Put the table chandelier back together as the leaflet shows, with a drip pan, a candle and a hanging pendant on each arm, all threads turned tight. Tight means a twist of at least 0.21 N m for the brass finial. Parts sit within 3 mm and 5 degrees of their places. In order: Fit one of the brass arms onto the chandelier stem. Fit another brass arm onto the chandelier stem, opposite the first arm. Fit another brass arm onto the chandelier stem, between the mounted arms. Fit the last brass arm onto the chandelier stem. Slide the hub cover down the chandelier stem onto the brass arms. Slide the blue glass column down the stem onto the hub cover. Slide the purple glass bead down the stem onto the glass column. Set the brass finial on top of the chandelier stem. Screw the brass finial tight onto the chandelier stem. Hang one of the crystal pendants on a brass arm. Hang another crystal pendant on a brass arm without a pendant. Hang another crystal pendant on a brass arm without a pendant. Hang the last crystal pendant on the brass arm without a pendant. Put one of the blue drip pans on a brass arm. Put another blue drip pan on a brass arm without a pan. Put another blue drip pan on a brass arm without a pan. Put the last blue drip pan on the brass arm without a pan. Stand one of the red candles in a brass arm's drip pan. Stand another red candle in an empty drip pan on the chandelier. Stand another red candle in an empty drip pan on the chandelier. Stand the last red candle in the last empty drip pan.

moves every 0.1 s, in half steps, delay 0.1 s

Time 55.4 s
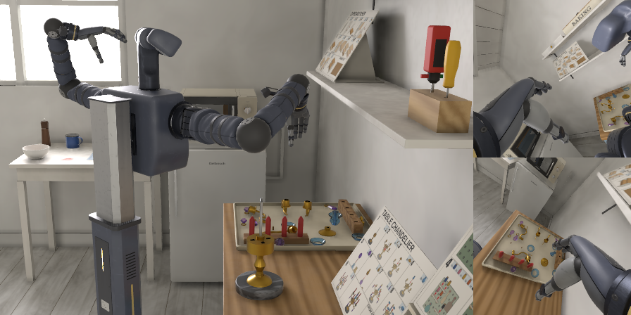C515 R549598691500600500510500599096t515488623i521606624m504606625r487607622l472604602e513575596 L382532765561577521428564475096t515512623i521394624m504394625r487393622l472396602e331573801

B500500558
B500500553
R502500499 B500500548
B500500542
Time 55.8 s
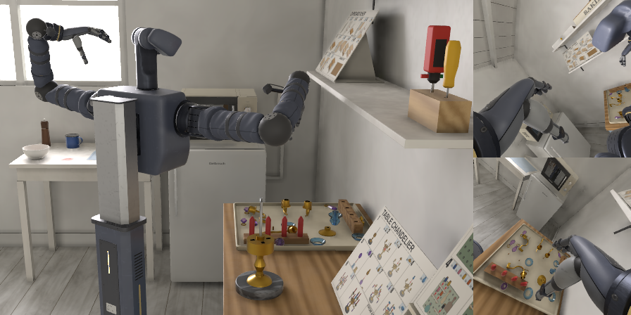C515 R547598713500600500493500600096t515488623i521606624m504606625r487607622l472604602e529575615 L370532757556577531433564463096t515512623i521394624m504394625r487393622l472396602e313573783

B500500535
R499500498 B500500529
B500500523
B500500516
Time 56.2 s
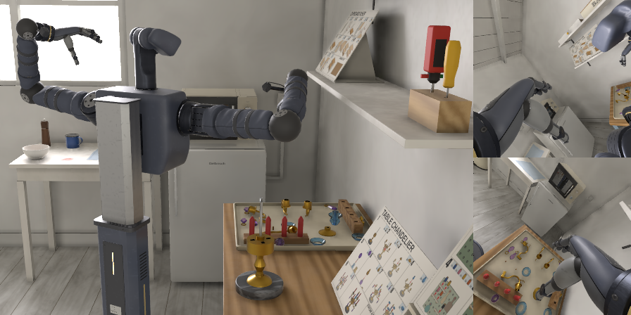C515 R545598726500600500483500598096t515488623i521606624m504606625r487607622l472604602e537575628 L364532752553577537437564456096t515512623i521394624m504394625r487393622l472396602e303573771

R501500497 L501500502 B500500509
hold
hold
hold
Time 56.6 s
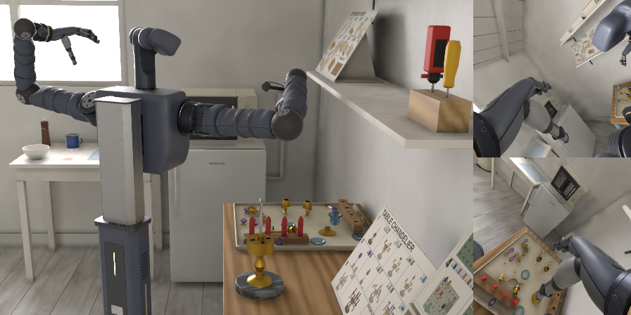C515 R544598729500600500480500598096t515488623i521606624m504606625r487607622l472604602e539575632 L362532751552577538438564454096t515512623i521394624m504394625r487393622l472396602e301573767

hold
Ri501500500r500487501l500497502
Ri502500500m501500500r500460494l502476507
Rm502500500r502439468l506444494
Ri502500500m502500500r503448451l507439465
Rr502475452l504461454
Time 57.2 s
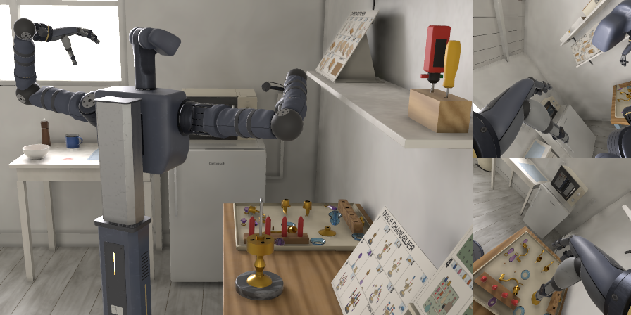C515 R544598729500600500480500598096t515488623i523605624m505606625r487565614l474577609e539575631 L362532751552577538438564454096t515512623i521394624m504394625r487393622l472396602e301573767

Rr501495473l502490464
Rl500500488
Rl501500498
R498502501500498500500l501500498
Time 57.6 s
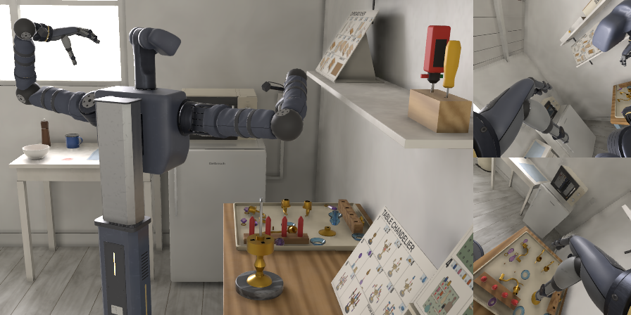C515 R544598729500600500480500598096t515488623i524605624m506606625r490540567l478539562e539575631 L362532751552577538438564454096t515512623i521394624m504394625r487393622l472396602e301573767

R494512501496488497500l501500498
R485526502491474496500
R475540500486460496500l500500499e518490524 L500500500
R469552497485448497500e520488528
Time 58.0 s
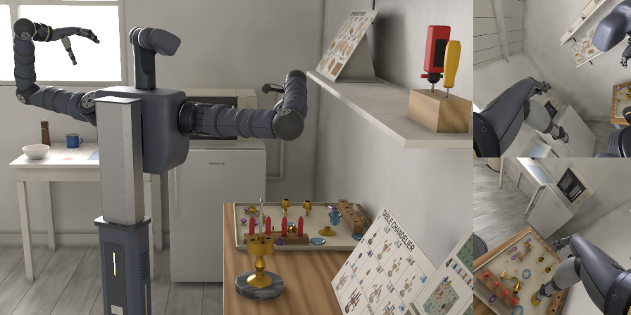C515 R542601729502600497471503596096t515488623i524605624m506606625r490540566l479538561e541575633 L362532750552577538438564454096t515512623i521394624m504394625r487393622l472396602e301573767

R462560494485436497500e525494532
R455562489487426501500l500501499e528498537
R451562486489422509500e529504541
R452560483493424513500e527510540
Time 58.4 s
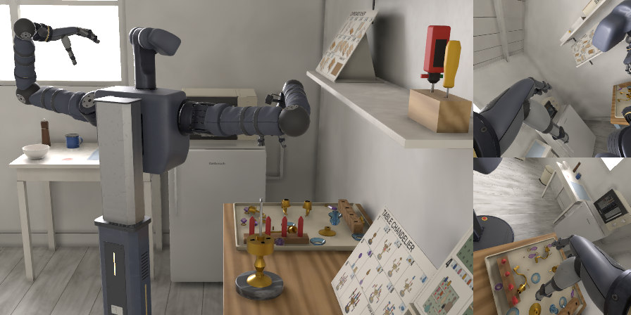C515 R534614727507599488430514570096t515488623i524605624m506606625r490540566l479539560e546573640 L362532750552577538438564454096t515512623i521394624m504394625r487393622l472396602e301573767

R453554481497428515500e523512538
R455546481499436519500e520510537
R461536483502448520500
R472524486503462517500
